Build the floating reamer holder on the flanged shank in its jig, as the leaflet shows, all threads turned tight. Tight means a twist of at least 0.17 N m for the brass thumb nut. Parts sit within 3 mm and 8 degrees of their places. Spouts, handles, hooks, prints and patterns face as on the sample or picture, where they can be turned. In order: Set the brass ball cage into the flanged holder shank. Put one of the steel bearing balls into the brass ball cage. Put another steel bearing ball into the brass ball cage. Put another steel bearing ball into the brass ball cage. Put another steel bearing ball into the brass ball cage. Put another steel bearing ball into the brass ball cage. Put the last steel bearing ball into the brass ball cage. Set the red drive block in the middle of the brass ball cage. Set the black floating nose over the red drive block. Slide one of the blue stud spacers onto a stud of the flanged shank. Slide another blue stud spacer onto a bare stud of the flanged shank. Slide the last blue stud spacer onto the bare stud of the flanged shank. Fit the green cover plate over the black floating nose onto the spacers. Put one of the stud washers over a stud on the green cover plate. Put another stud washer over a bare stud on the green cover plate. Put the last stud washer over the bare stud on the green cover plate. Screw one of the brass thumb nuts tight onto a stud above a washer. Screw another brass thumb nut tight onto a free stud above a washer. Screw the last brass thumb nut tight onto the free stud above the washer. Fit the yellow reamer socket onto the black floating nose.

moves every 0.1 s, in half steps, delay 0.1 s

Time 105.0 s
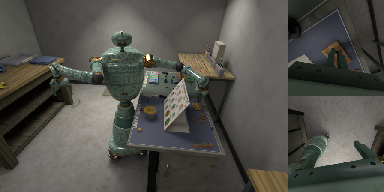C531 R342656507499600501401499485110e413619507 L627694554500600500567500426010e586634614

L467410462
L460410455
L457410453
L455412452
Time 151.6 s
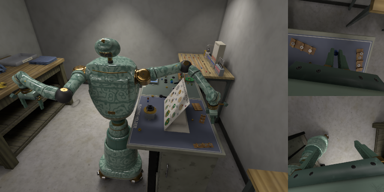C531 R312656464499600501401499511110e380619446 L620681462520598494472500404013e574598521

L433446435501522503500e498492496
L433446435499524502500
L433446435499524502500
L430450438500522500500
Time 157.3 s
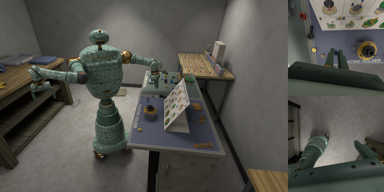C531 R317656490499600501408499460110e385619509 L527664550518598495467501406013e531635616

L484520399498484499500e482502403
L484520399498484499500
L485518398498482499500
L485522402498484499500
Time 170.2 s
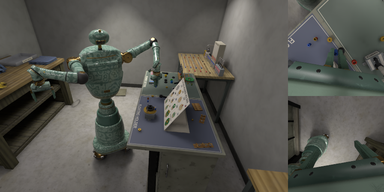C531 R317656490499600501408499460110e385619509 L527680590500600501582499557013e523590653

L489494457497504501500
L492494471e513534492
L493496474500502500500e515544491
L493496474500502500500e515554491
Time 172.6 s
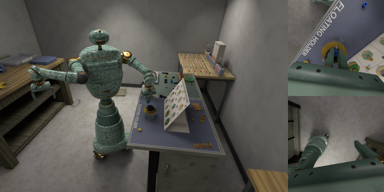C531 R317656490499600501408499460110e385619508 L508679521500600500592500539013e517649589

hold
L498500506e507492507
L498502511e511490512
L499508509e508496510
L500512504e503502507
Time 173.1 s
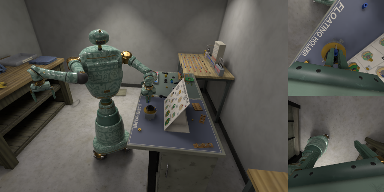C531 R316656490499600501408499460110e385619508 L508679522500600500592500540013e519648590

L500514500e501502503
L500514500e501500503
L501516503e501502503
L501518503e500506504
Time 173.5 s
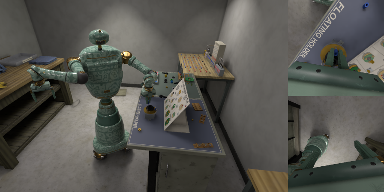C531 R316656490499600501408499460110e385619509 L508683522500600500592500540013e519649591

L500522500
L500526500
L500524500
L500516500
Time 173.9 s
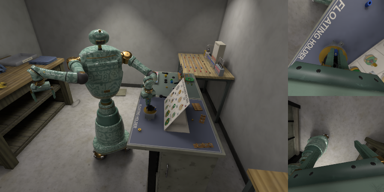C531 R316656490499600501408499460110e385619509 L508687523500600500592500540013e518651592

L499508502
hold
hold
L499500502500500500510
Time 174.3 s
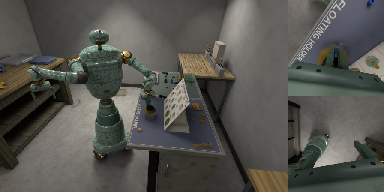C531 R316656490499600501408499460110e385619509 L508689522500600500592500540013e518652592

L500500500500500500507
L500500500
hold
L499494502
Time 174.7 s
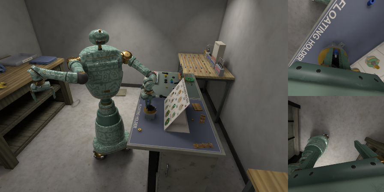C531 R317656490499600501408499460110e385619509 L508690522500600500592500540020e518652592

L499484502
L502468501500500500504
L502450501
L501450517
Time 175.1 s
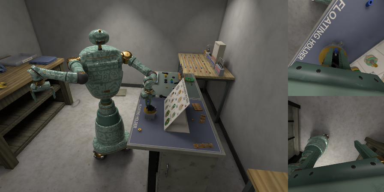C531 R317656490499600501408499460110e385619509 L508685523500600500592500540024e520648592

L500466548
L503490573502502501500e528492563
L503516588e523510579
L502534592
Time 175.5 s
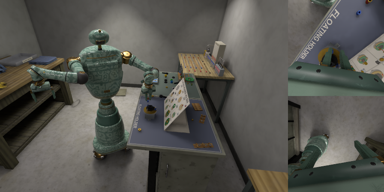C531 R316656490499600501408500460110e385619509 L509679534500600500592500539024e525645604

L504538593500502500500
L504538593
L501538594
L502542582
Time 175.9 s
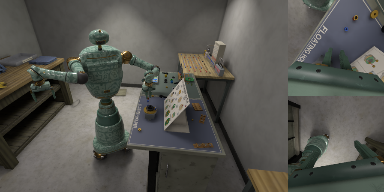C531 R316656490499600501408500460110e385619508 L509687551500600499593500538024e528646620

L502548559e495500563
L501546532
L499538513
L500522504
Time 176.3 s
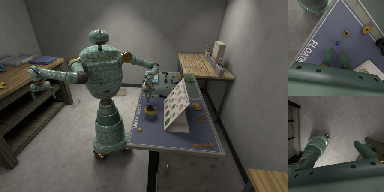C531 R316656490499600501408500460110e385619508 L510698564500600500593500538024e527646635

L499510502
L500502500500502500500
hold
L500498500
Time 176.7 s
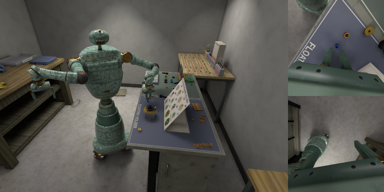C531 R316656490499600501408499460110e385619508 L510700565500600500593500537024e527647635

L498504503
L497514508
L499522509
L500524504
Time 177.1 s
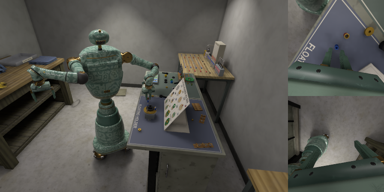C531 R316656490499600501408499460110e385619508 L510702566500600500593500537024e526647636

L499522502
L499518502
L500512500
hold
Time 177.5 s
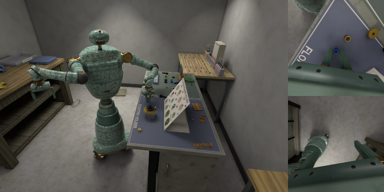C531 R316656490499600501408499460110e385619508 L510707566500600500593500537024e525649637

hold
L499498502500500500476
hold
hold
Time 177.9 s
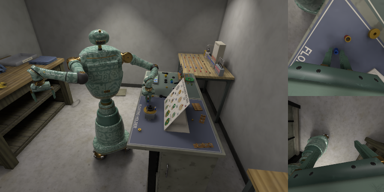C531 R316656490499600501408499460110e385619508 L510707566500600500593500537013e525649637

hold
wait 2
L500486500
L500470500
L500446500
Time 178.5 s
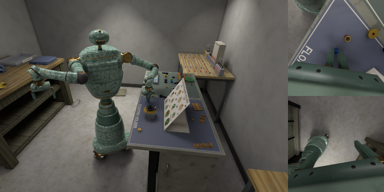C531 R317656490499600501408499460110e385619508 L510704566500600500593500537013e526648637

L499428494500502500500
L494428472500514500500
L490440446502526501500
L490454427502532501500
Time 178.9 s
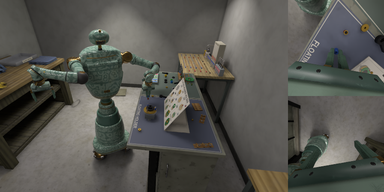C531 R316656491499600501408499460110e385619508 L508689560499600500596500528013e528645629

L494462420500534500500
L500464419498536499500e487514413
L504464420498536499500e484508414
L505464422498536499500e486494419
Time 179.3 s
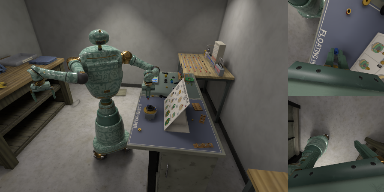C531 R316656490499600501408499460110e385619509 L508681542500600501600500501013e526647609

L504464424498536499500e488478426
L499466428498536499500e490468431
L492468431500536500500e484470433
L489474429499536502500e478474431
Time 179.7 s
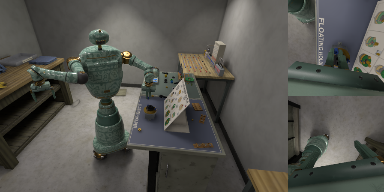C531 R317656490499600501408499460110e385619509 L508674526500600501596500474013e523641593

L487480425497536501500e471482431
L486488422498536499500e462486430
L487496420498534499500e455490430
L492516428497528501500
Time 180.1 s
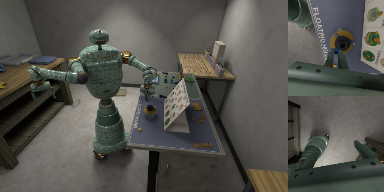C531 R316656490499600501408499460110e385619509 L505670509500600501586501449013e515637577

L495536445497522501500
L498540470498512499500
L500534493
L501520503
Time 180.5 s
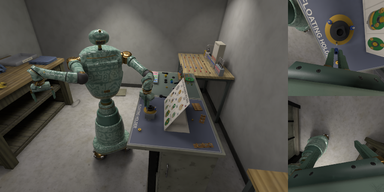C531 R317656490499600501408499460110e385619509 L505677501500600501580500440013e508641571

hold
hold
hold
L506502506
L508504510
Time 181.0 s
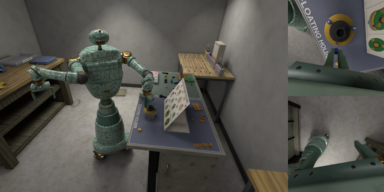C531 R316656490499600501408499460110e385619509 L505679502500600500580500440013e508642572

L505508508
L501512503
L499514502
L499512502
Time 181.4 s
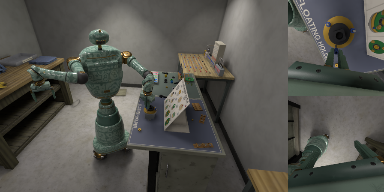C531 R316656490499600501408499460110e385619509 L506681503500600500580500440013e509643573

L500514500
L500518500
L499524502
L499528502
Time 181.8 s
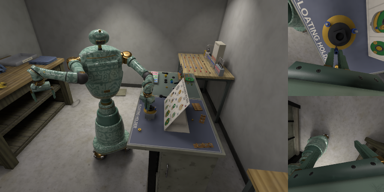C531 R316656490499600501408499460110e385619509 L506685503500600500580500440013e508646573

L500522500
L502514501
L501508503
hold
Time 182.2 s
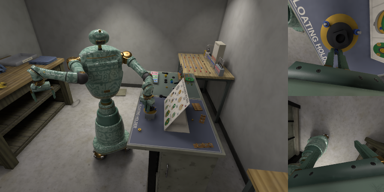C531 R316656490499600501408499460110e385619509 L506689503500600500580500440013e507648574

hold
hold
L500498500500500500510
L500498500500500500507
hold
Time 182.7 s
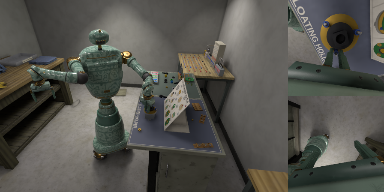C531 R316656490499600501408499460110e385619509 L506689503500600500580500440023e507648574

L499488502
L499472502
L501452503
L503436507500504500505
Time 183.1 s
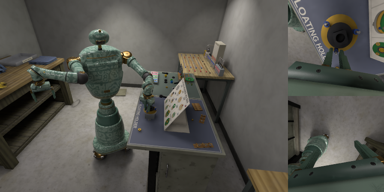C531 R316656490499600501408499460110e385619509 L506685503500600500580500440020e509645574

L516430530500512500500
L535436556500520500509
L548448576500526500500
L551460588502530501506e559472579
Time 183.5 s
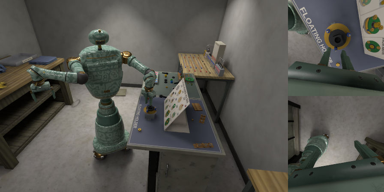C531 R316656490499600501408500460110e385619509 L511671511500600499573499432032e518638582

L553464591502532501500e556466586
L554466590502532501507e549464589
L552466589502532501500
L553466591502532501506e532466590
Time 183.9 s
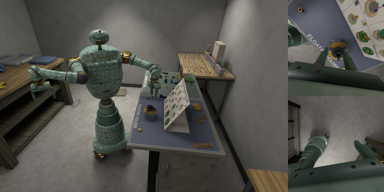C531 R316656490499600501408500460110e385619508 L522664530500600500555499417045e529631601

L553464591502532501500
L553466591502532501507
L554466590502532501500
L553466587500532500507
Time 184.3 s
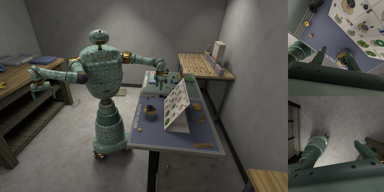C531 R316656490499600501408500460110e385619508 L534656549500600500534500406058e533625620

L549468582500530500500e502470575
L541472572502526501500
L530480553502518501500
L519488534500510500500
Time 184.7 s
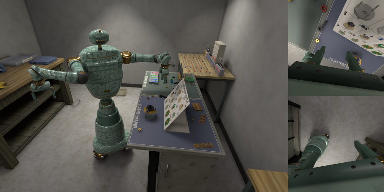C531 R316656490499600501408499460110e385619509 L544650566500600500513500401065e533620634

L509494515500504500500
hold
hold
hold
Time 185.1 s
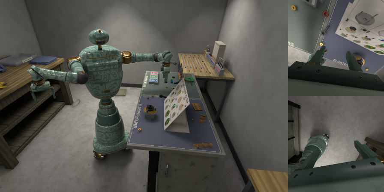C531 R316656490499600501408499460110e385619509 L546649569500600500510500401065e533619635

hold
hold
B499503500
B497508500
B495513500
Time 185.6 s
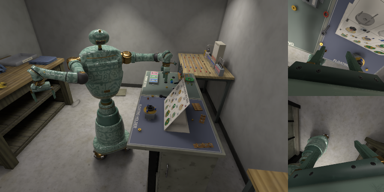C531 R317657491499600501408500460110e385619509 L546649569500600500510500401065e533620636

B493519500
B491524499
B489528499
B488532500
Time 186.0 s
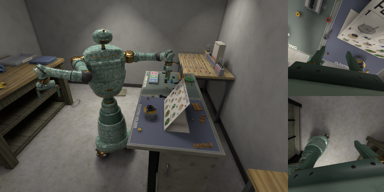C531 R325656499499600501408500460110e394619517 L554649577500600500510500401065e541620643

B487536500
B486539499
B485541499
B484543499
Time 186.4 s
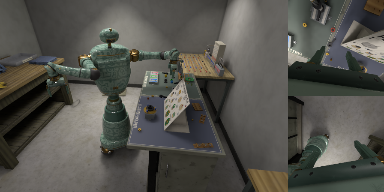C531 R338656511499600501408499460110e406619529 L567649589500600500510500401065e554620656

B483544499
B483544499
B484543500
B485542500
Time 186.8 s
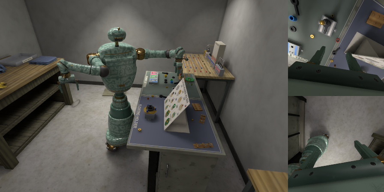C531 R351656524499600501408499461110e417619540 L580649601500600500510500400065e566620666

B485540499
B486538499
B487535500
B488531500
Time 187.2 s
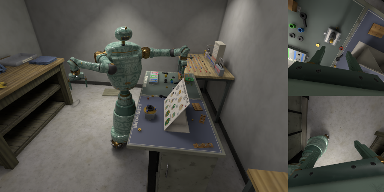C531 R365656539499600501408499461110e434619556 L595649615500600500510500400065e582620682

B490526499
B492521499
B494516500
B496511500
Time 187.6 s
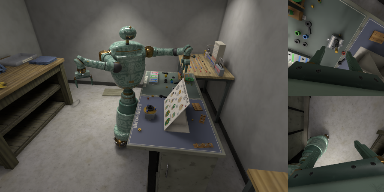C531 R372656546499600501408499461110e441619563 L602649622500600500510500400065e590620689

B498506500
hold
hold
hold
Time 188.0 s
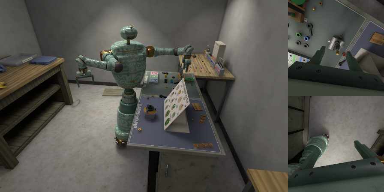C531 R373656547499600501408499461110e442619564 L603649623500600500510500400065e591620690

hold
L502500504
L507506512
L512514522500500500507
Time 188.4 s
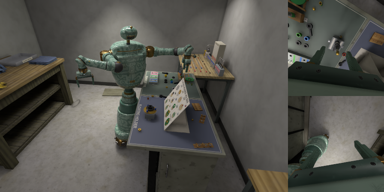C531 R374656547499600501408499461110e442619564 L604649624500600500510500400065e591619691

L523526541
L533536559500502500511
L541544572
L546548580498502499506
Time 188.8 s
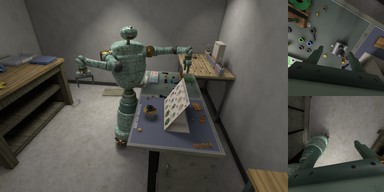C531 R374656547499600501408499461110e442619564 L611657636499600500509500400077e588616703

L547548583498502499500
L547550583500504500506
L546550580
L547550578500502500506
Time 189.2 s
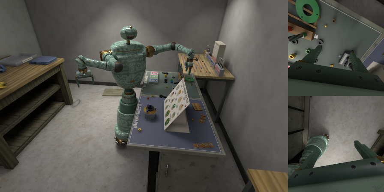C531 R373656547499600501408500461110e442619564 L621669653499600500507500400089e583609714

L548550581501502498500
L547550583501502498506
L545550581
L546550580500502500509e497512508
